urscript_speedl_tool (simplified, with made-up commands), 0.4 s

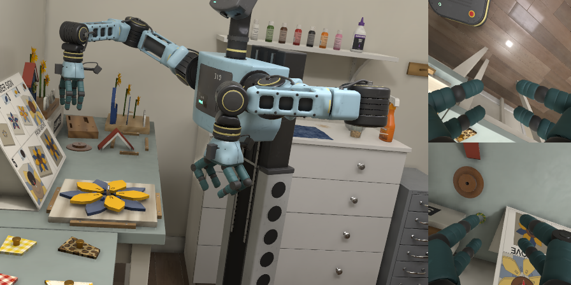R -421 326 1498, -1 100 0, 48 0 -88, 51, tips 19 -33 132, 19 34 132, -19 34 132, -19 -34 132. L 56 384 986, 0 100 0, 70 0 -72, 34, tips 18 25 109, 19 -25 110, -19 -25 110, -19 25 109. Base. Camera 1355, 3 26 97, 99 -12 0

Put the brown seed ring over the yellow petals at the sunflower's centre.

right: speedl(in_tool([0.085, -0.134, 0.174, 0.00, 0.00, 0.02]), a=5)
right: rq_move(148)
right: set_thumb([0.000, -0.001, -0.002])
right: set_index([0.000, -0.002, -0.002])
right: set_middle([0.000, -0.002, -0.002])
right: set_ring([0.000, 0.002, -0.002])
left: speedl(in_tool([0.000, -0.001, 0.000, 0.00, 0.00, 0.00]), a=5)
left: rq_move(178)
left: set_thumb([0.000, 0.000, 0.000])
left: set_index([0.000, 0.000, 0.000])
left: set_middle([0.000, 0.000, 0.000])
left: set_ring([0.000, 0.000, 0.000])
set_base([0.000, 0.000, 0.000])
